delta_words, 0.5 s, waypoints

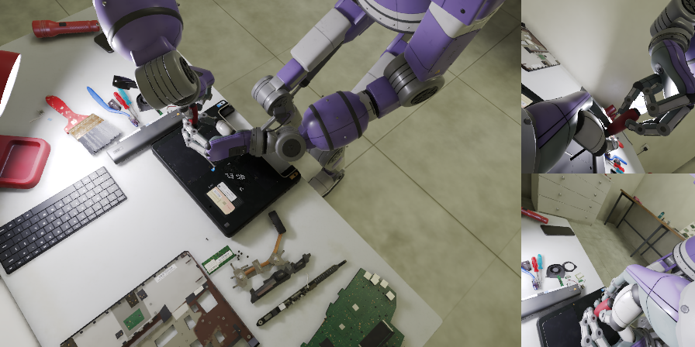R -94 631 468, -1 100 -4, 27 4 96, 12, tips 16 33 123, 22 62 125, 4 59 124, -10 43 56. L -101 681 470, -80 2 60, 60 5 80, 10, tips 16 -30 125, 21 -55 126, 4 -55 125, -9 -33 99. Base. Camera 788, 7 89 45, 100 -8 0

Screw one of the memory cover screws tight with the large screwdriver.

R left 1 down 3 away 4 cw 69 tipright 3 close 12t503534483i498478491m500485492r500500500 L right 0 tipaway 0 close 1t500500500i500501500m500500500r500499501 B500500500
